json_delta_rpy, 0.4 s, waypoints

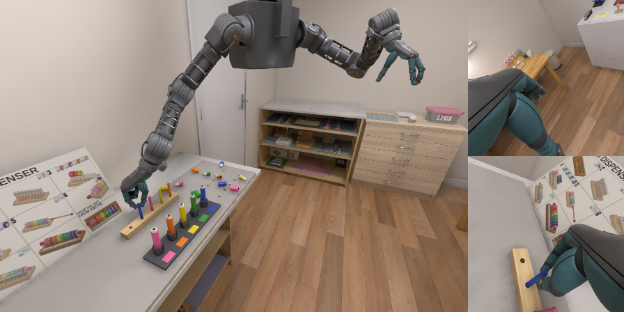R 206 -748 98, 1 0 -100, -18 -98 0, 0, tips 15 36 124, 16 56 125, 6 44 71, -10 40 63. L 543 168 478, 0 0 -100, -100 0 0, 96, tips 15 12 123, 21 -106 124, 4 -106 125, -13 -107 122. Base. Camera 893 -798 570, -75 50 -43, 56 83 -1

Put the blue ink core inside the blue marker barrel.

{"right": {"position": {"x": 5.5, "y": 28.7, "z": 62.3}, "thumb": {"thumb_x": 0.0, "thumb_y": 5.1, "thumb_z": -1.0}, "index": {"index_x": 0.8, "index_y": -5.3, "index_z": -2.0}, "middle": {"middle_x": 0.0, "middle_y": 0.0, "middle_z": -4.1}, "ring": {"ring_x": 0.0, "ring_y": 1.0, "ring_z": -3.2}}, "left": {"position": {"x": -0.1, "y": -0.2, "z": 0.0}}, "base": {"forward": 0.1, "left": -0.1, "turn_left": 0.0}}
